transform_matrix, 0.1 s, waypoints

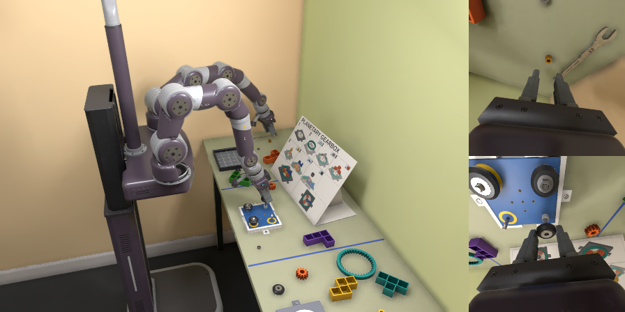R 423 -129 75, 36 6 -93, -16 99 0, 38. L 617 413 66, 35 14 -93, -37 93 0, 31. Base. Camera 27 -1323 1040, 19 83 -52, 97 -23 -2
right matrix: -0.921 -0.156 0.357 0.423 -0.144 0.988 0.059 -0.129 -0.362 0.003 -0.932 0.075; gripper: 0.038
left matrix: -0.860 -0.372 0.349 0.617 -0.343 0.928 0.144 0.413 -0.378 0.004 -0.926 0.066; gripper: 0.031
base: 0.000 0.000 0.000

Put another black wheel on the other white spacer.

right matrix: -0.922 -0.162 0.351 0.423 -0.152 0.987 0.057 -0.127 -0.356 -0.001 -0.935 0.067; gripper: 0.036
left matrix: -0.860 -0.372 0.349 0.617 -0.343 0.928 0.144 0.414 -0.378 0.005 -0.926 0.066
base: 0.000 0.001 0.000
